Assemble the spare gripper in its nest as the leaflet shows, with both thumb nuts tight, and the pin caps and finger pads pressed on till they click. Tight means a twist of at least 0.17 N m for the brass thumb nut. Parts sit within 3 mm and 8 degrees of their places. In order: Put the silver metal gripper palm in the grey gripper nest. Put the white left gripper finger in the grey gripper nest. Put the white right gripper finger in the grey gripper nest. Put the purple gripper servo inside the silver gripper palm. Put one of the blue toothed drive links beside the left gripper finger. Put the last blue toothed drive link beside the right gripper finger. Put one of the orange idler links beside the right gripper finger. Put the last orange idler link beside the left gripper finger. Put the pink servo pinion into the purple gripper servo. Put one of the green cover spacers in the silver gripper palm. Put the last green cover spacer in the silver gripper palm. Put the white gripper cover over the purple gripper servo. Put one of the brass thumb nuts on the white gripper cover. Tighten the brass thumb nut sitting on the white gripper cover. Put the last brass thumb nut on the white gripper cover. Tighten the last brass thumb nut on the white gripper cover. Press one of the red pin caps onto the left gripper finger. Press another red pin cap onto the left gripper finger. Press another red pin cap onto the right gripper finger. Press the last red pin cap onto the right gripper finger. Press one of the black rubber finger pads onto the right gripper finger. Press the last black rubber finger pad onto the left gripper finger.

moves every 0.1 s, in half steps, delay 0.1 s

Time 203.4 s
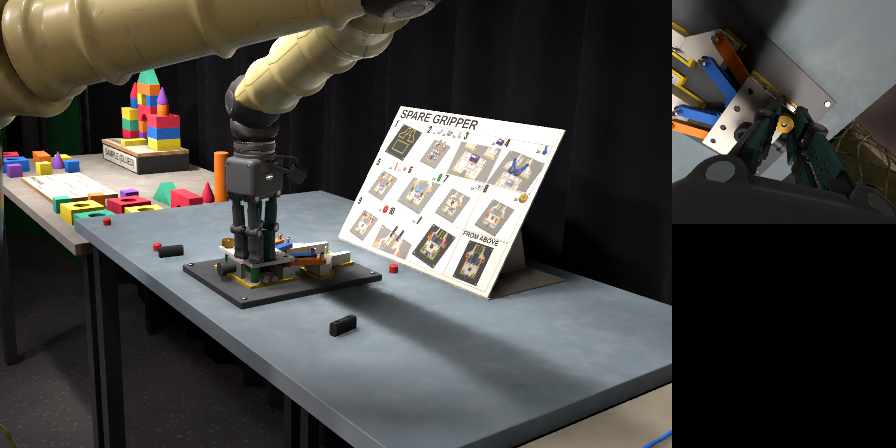C514 R469584536500600500447500415019e513484433

R497500504500404500500
R500500502500402500500e502508498
R500498500500400500500
R498500500500400500500e500502500
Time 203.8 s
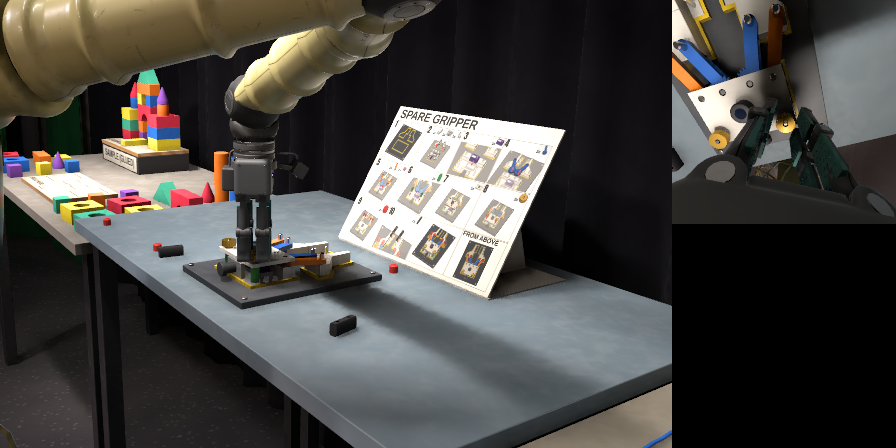C514 R469584536500600500511500401029e513484433

R498500500500400500500e500506498
R500500500500400500500
R500500500500400500500e502506498
R500500500500402500500
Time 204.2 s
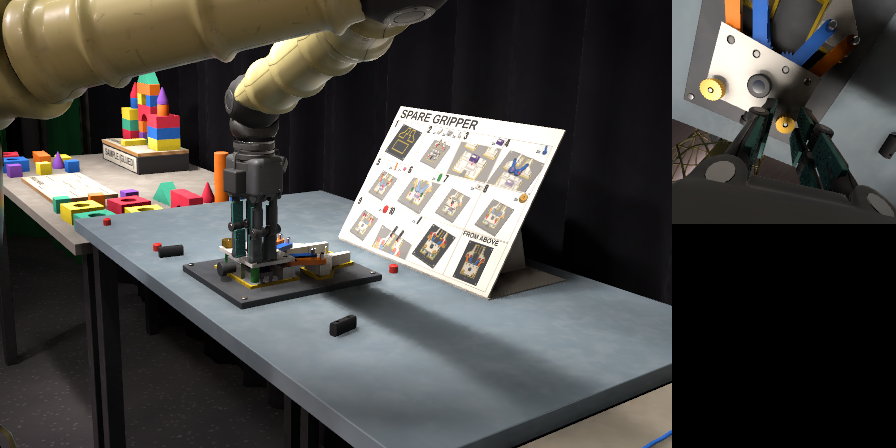C514 R469584536500600500576500435029e513485432

R500500500500402500500e500504500
R498498500500400500500
R498500500500400500500e500504500
R500500500500400498500e502508498
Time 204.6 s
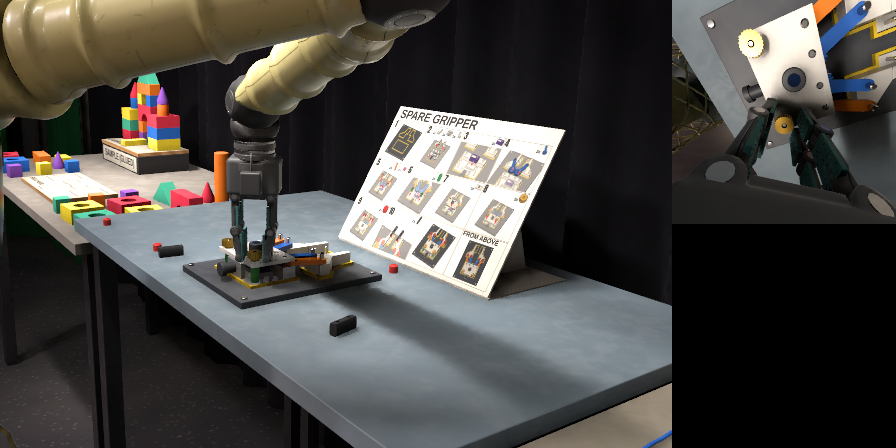C514 R469584536500600500600500505029e513485432

R500500500500400500500
R500498500500400500500e500502498
R500498500500402500500
R498500500500402500500e500504500
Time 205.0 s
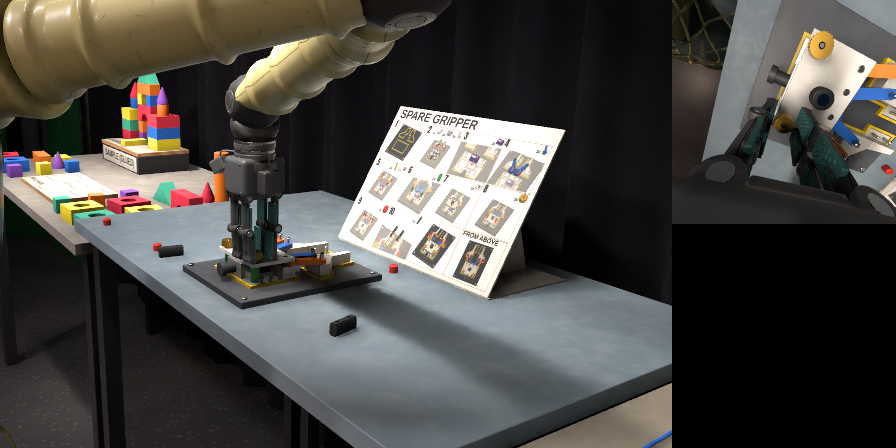C514 R469584536500600500576500566029e513486432

R498500502500400500500
R500500500500400500500e500504498
R500498500500400500500
R500500500500400500500e500504500
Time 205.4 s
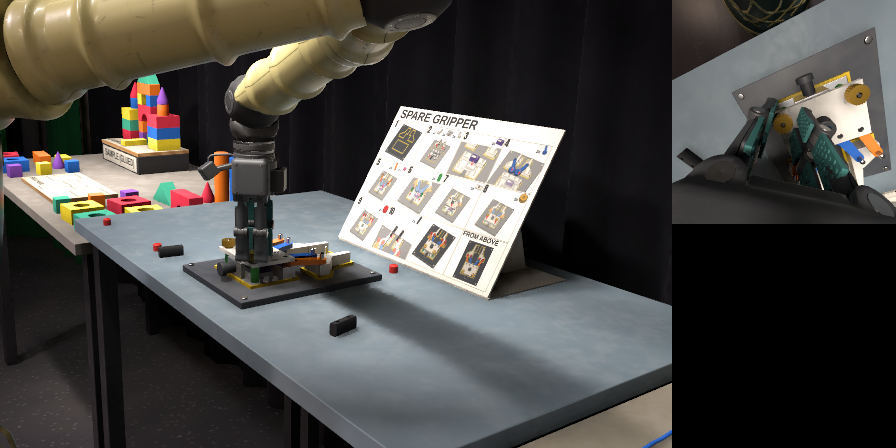C514 R469584536500600500501500600029e513486432

R500500500500400500500e503510496
R500500500500400500500
R498500500500402500500e500502498
R498500502500402500500
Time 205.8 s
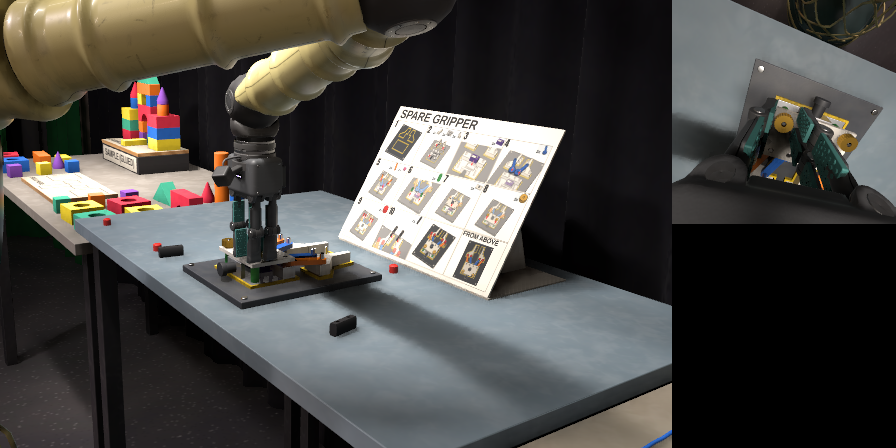C514 R469584536500600500439500579029e513487432

R500500500500400500500e500504498
R500498500500400500500
R498500500500418500471e500502500
R498500500500458500500
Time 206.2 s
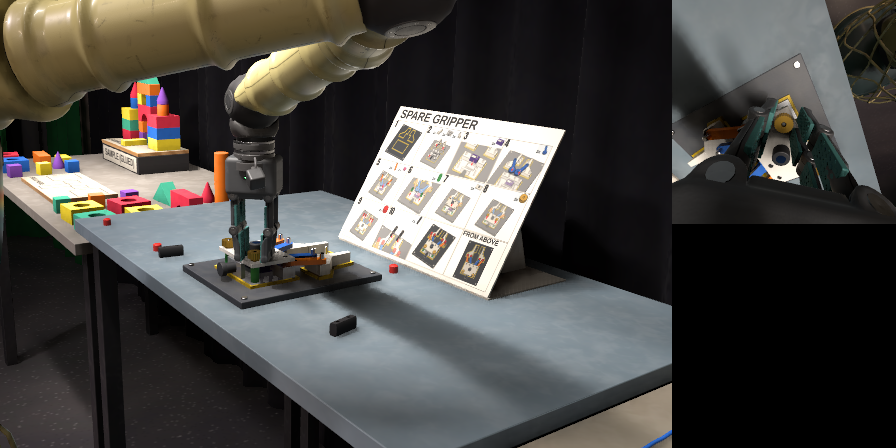C514 R469584536500600500400500507029e513487432

R500500500500508500500
R500498502500556500500e500498502
R500498502500588500500e500500502
R500498502500598500500
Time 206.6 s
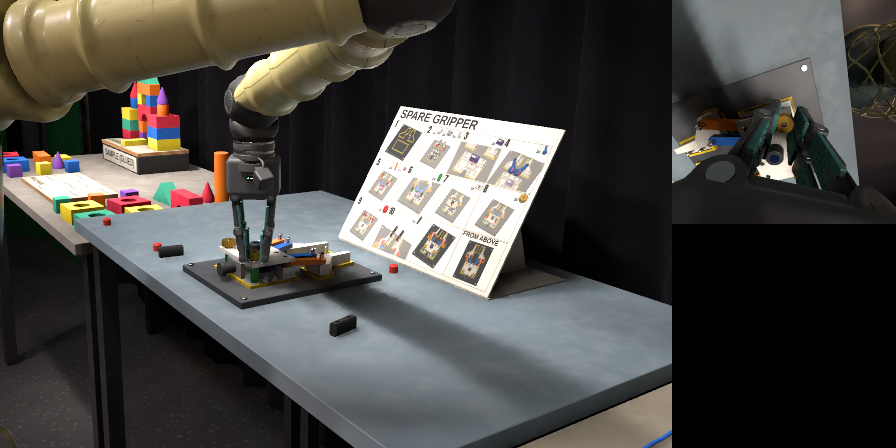C514 R469584536500600500400500500020e513488432

R498498502500600500500e500496502
R498498502500600500500e502504498
R498498502500598500500
R498500502500598500500e500496500
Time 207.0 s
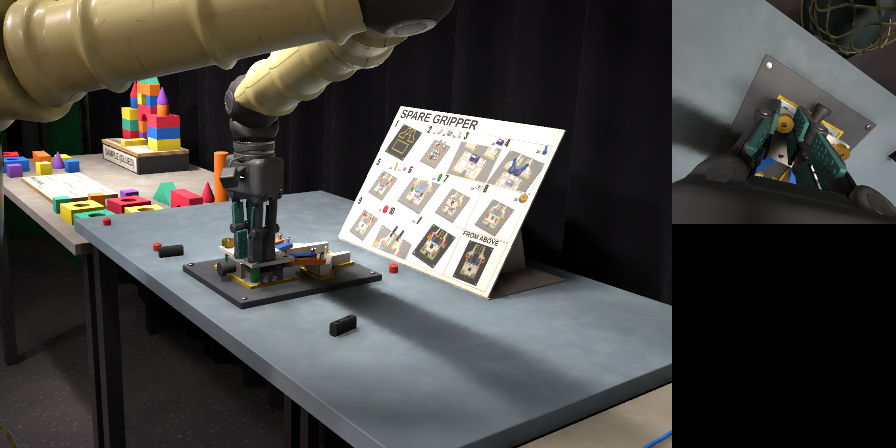C514 R469584536500600500432500574019e513487432

R498498502500600500500
R498498502500600500500e500500498
R498498502500600498500
R498500502500600498500e499496504
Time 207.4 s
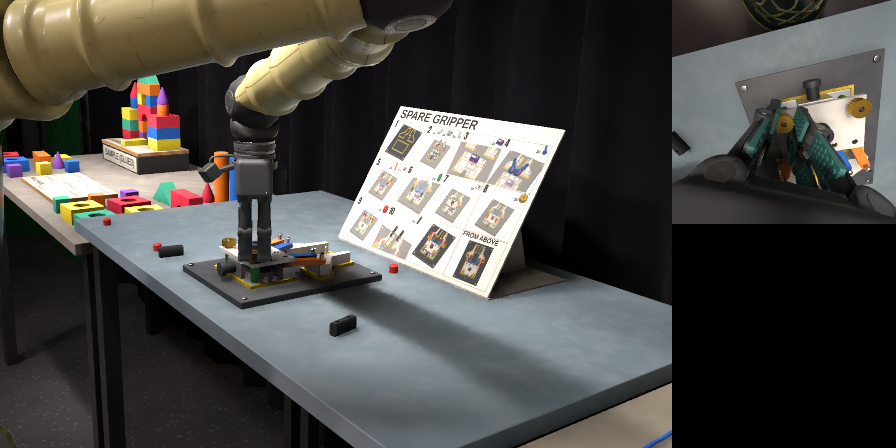C514 R469585536500600500500500600019e513487432

R498498502500602500500e500500500
R498498502500604500500
R500498502500604500500e500498500
R500498502500604500500
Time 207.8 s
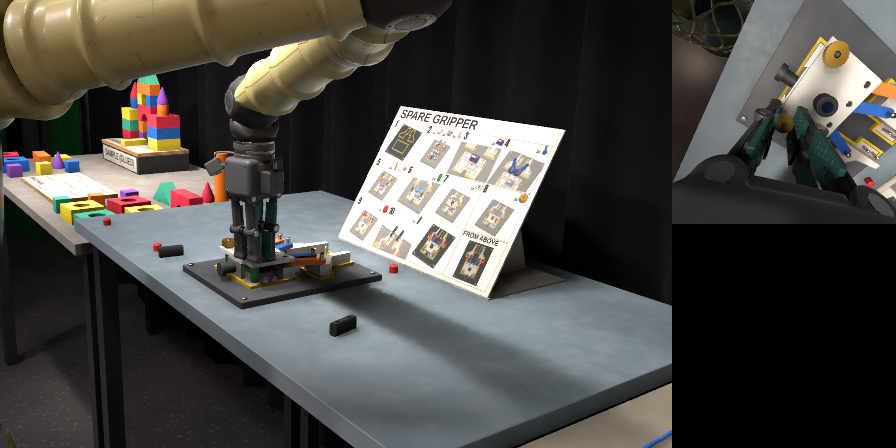C514 R469585536500600500570500572019e513486433

R498498502500604500500e500498500
R498498502500604500500
R498500502500604500500e500500500
R497498504500604498500
